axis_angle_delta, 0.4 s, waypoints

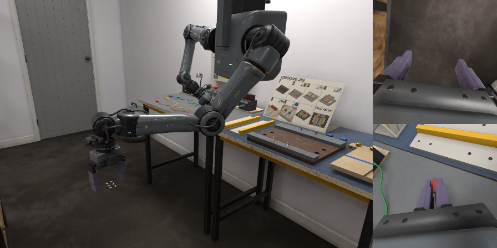R -73 -431 71, -67 37 -64, 56 82 -11, 12. L 618 232 42, 0 -1 -100, -86 -51 0, 94. Base. Camera 609 1082 527, -29 -90 -32, -95 30 0

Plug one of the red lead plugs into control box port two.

right position: -2.7 -15.4 -0.2; rotation: -0.17 0.07 0.98 18.0; gripper: 0.0
left position: 0.0 0.0 0.0
base: 0.0 0.0 0.0
